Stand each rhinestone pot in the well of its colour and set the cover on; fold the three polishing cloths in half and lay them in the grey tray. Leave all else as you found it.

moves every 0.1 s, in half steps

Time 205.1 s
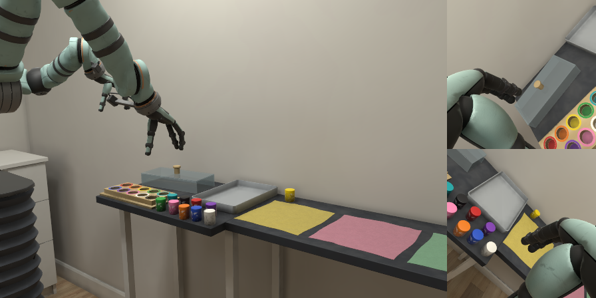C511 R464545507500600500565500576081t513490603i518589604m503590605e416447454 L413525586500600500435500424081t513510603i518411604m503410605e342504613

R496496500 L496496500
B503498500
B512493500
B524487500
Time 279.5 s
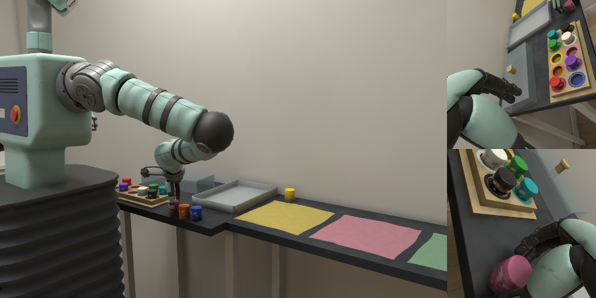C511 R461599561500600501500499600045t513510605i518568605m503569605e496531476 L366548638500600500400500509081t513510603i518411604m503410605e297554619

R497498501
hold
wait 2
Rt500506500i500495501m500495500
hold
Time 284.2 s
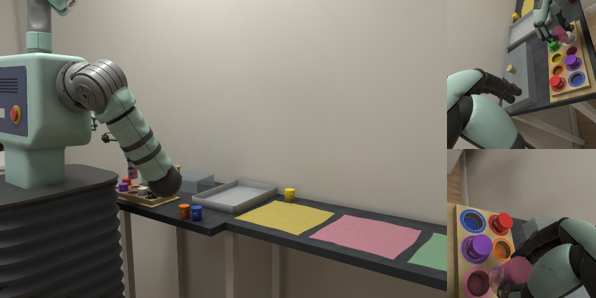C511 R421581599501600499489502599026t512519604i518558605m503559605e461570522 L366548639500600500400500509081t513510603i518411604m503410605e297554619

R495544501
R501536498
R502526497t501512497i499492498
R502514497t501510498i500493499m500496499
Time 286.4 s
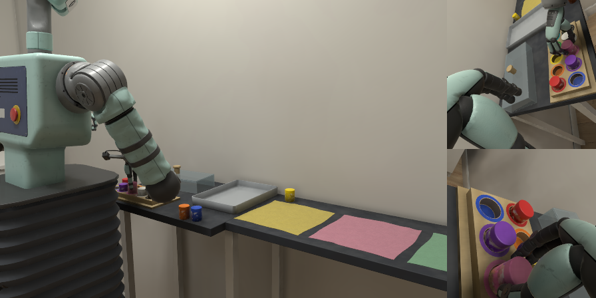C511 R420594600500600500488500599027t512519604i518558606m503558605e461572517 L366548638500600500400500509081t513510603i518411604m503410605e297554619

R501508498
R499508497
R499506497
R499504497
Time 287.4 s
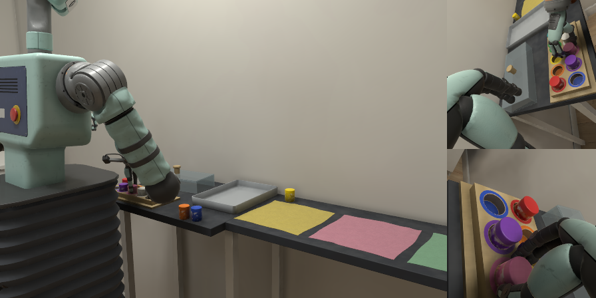C511 R420597600500600500488500599027t513518604i518558605m503559605e461572516 L366548638500600500400500509081t513510603i518411604m503410605e297554619

Ri500501500m500501500
Rt500499500i500502500m500502500
Rt500499500i500503500m500503500
Rt500498500i500503500m500503500
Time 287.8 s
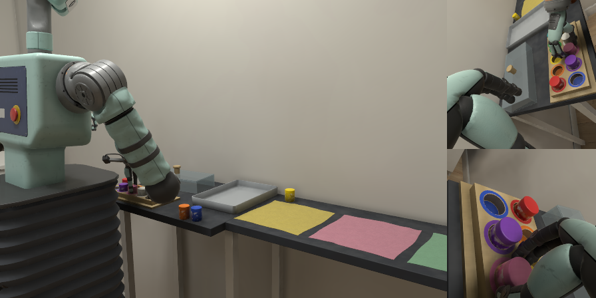C511 R420596600500600500488500599032t512516604i518560606m503561605e461572516 L366548638500600500400500509081t513510603i518411604m503410605e297554619

Rt500493500i500509500m500508500
Rt500494500i500507500
R502498497t500496500
hold
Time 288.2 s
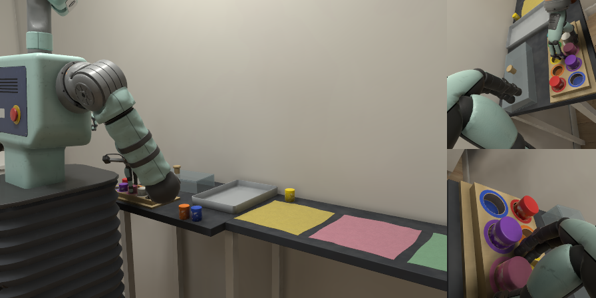C511 R420597600500600500488500599044t512511605i518567606m503568605e461572516 L366548638500600500400500509081t513510603i518411604m503410605e297554619

hold
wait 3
R499490497
R499480497
R501470498501500498500
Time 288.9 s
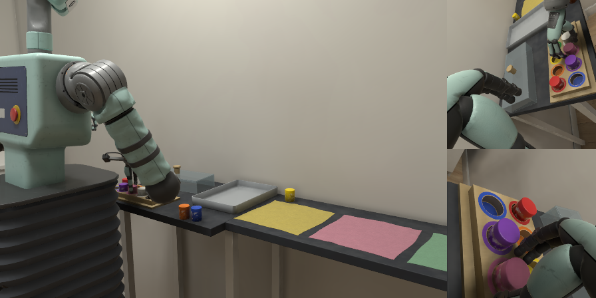C511 R420595600500600500488500599045t512511605i518568606m503568605e461572516 L366548638500600500400500509081t513510603i518411604m503410605e297554619

R501462498
R503452495
R507448488500502500500
R522460474
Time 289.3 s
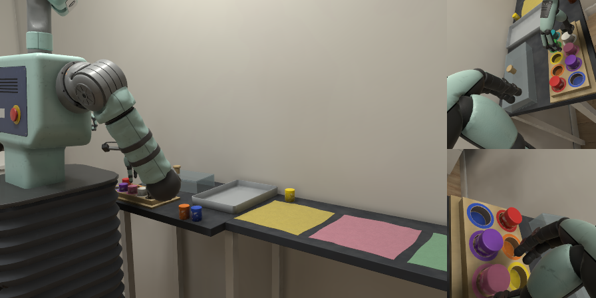C511 R421585599500600501489499599045t512511605i518568606m503568605e461571519 L366548638500600500400500509081t513510603i518411604m503410605e297554619

R539474458500502500500
R548486449500504500500
R550496446500504500500
R549500448498504499500
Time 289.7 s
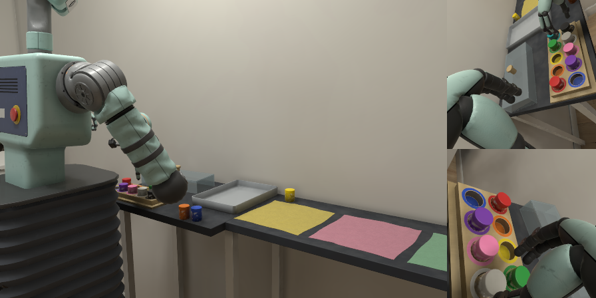C511 R429582590500600501491499600045t512511605i518568606m503568605e467570508 L366548638500600500400500509081t513510603i518411604m503410605e297554619

R549498448498504499500
R549498448500504500500
R549498448500504500500
R549498448
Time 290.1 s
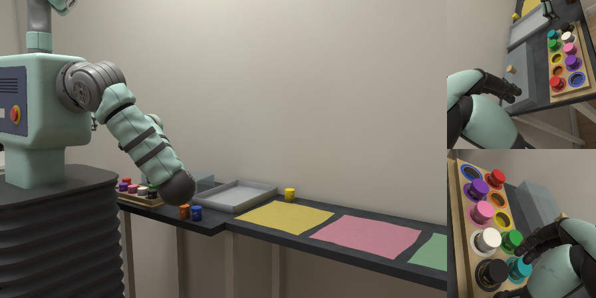C511 R442582578500600501494499600045t512511605i518568606m503568605e473566493 L366548638500600500400500509081t513510603i518411604m503410605e297554619

R549498448498504499500
R549498448
R549498448500504500500e510466424
R549500448500504500500
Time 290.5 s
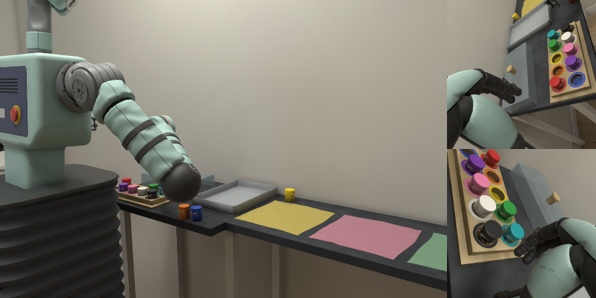C511 R453582566500600500497500600045t512511605i518568606m503568605e477559476 L366548638500600500400500509081t513510603i518411604m503410605e297554619

R549498448500504500500
R549498448
R546502448498504499500
R544512452499504497500
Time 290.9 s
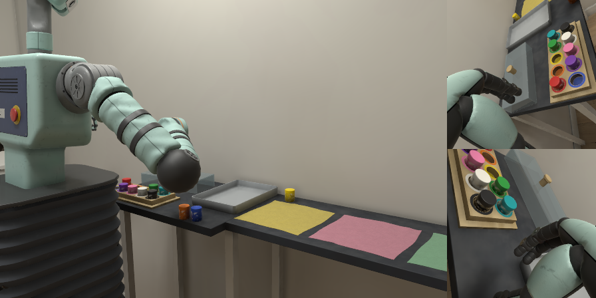C511 R464582555500600500499500600045t512511605i518568606m503568605e478548460 L366548638500600500400500509081t513510603i518411604m503410605e297554619

R539526458501504498500e477474449
R522540474e472500469
R509548489e472520488
R502544497e478524499
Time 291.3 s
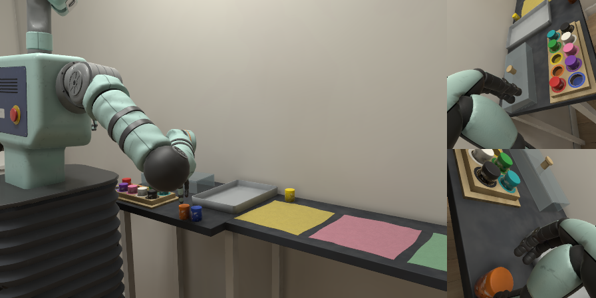C511 R470591549500600501501499600045t512511605i518568606m503568605e473546453 L366548638500600500400500509081t513510603i518411604m503410605e297554619

R500536500e483520502
R500526500e487514502
R498518499e490510501
R499508497e495506501
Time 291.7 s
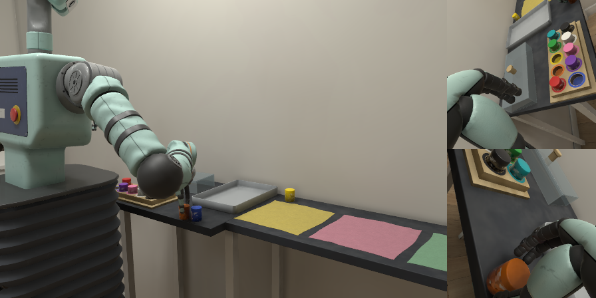C511 R470598549500600501501499600045t512511605i518568606m503568605e470550453 L366548638500600500400500509081t513510603i518411604m503410605e297554619

R499500497
hold
hold
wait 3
R497496501
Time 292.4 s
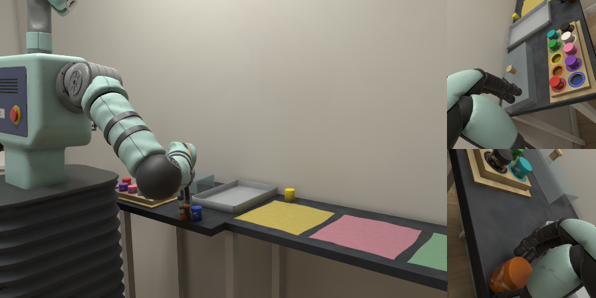C511 R470598549501600501501499600045t512511605i518568606m503568605e469550453 L366548638500600500400500509081t513510603i518411604m503410605e297554619

hold
R500498500
hold
Rt500504500i500497500m500497500
Rt500506500i500495500m500495500
Rt500506500i500495500m500495500
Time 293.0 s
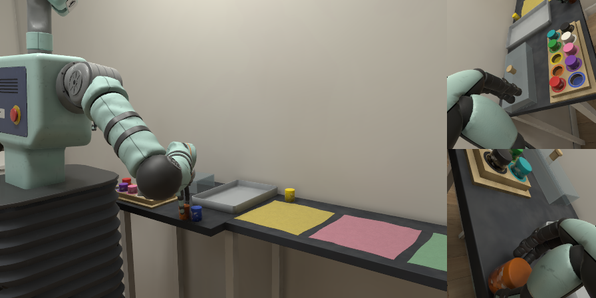C511 R470598549501600501501499600040t512513605i518565606m503566605e469550453 L366548638500600500400500509081t513510603i518411604m503410605e297554619

Rt500505500i500494500m500495500
Rt500504500i500494500m500495500
Rt500504500i500494500m500495500
Rt500504500i500494500m500495500
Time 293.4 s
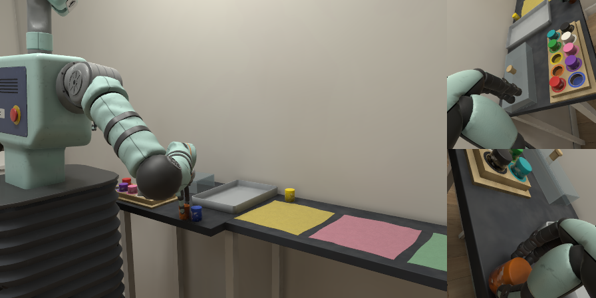C511 R470598549501600501501499600029t512518605i518559606m503560605e469550453 L366548638500600500400500509081t513510603i518411604m503410605e297554619

Rt500502499i499498499m500499499
Rt501507498i499495498m500498499
Rt501513497i499493498m500497499
Rt501515497i500491498
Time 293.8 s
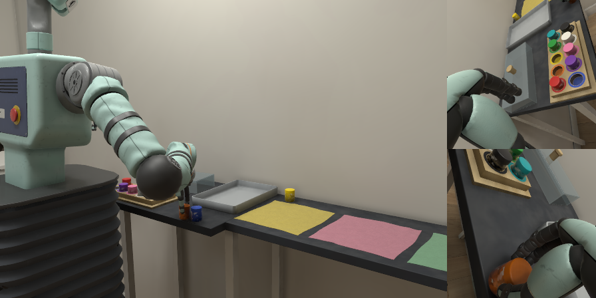C511 R470598549501600501501499600027t513519604i518557605m503559605e469550453 L366548638500600500400500509081t513510603i518411604m503410605e297554619

Rt501512498i500492498
Rt501509498i500493498
hold
hold
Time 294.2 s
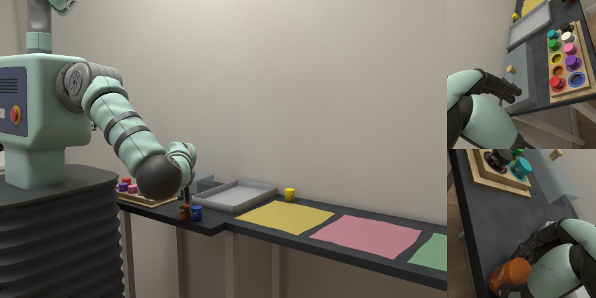C511 R470598549501600501501499600027t513519604i518557605m503559605e469550453 L366548638500600500400500509081t513510603i518411604m503410605e297554619

R498488499i499494499m501497499
R498476499
R499466497
R501458498499500502500
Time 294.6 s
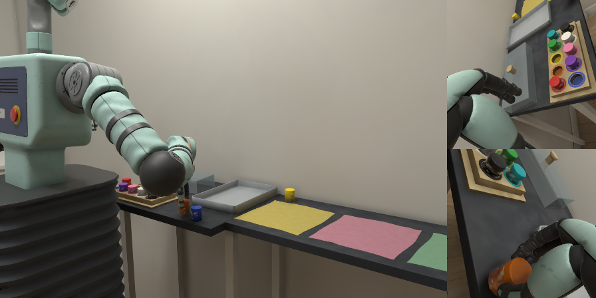C511 R470593549501600500501499600027t513519604i518558605m504559605e471548453 L366548638500600500400500509081t513510603i518411604m503410605e297554619

R500446500
R497436501
R489438510
R481444524t500510498i500493498e488554540
